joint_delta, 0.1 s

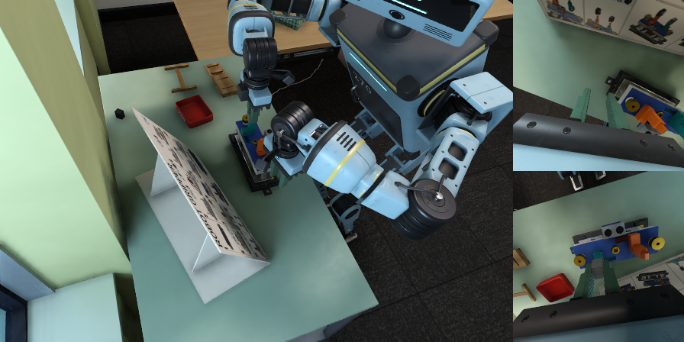R joints 131 22 -87 97 -81 95 83, 497 -57 156, 0 0 -100, 12 99 0, 16. L joints 125 34 -84 100 94 -97 74, 516 143 129, 0 -1 -100, 13 -99 1, 29. Torso joints 330. Base. Camera 857 549 874, -32 -49 -81, -89 44 9

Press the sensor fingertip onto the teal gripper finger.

R501500500500501501500512 B500500500
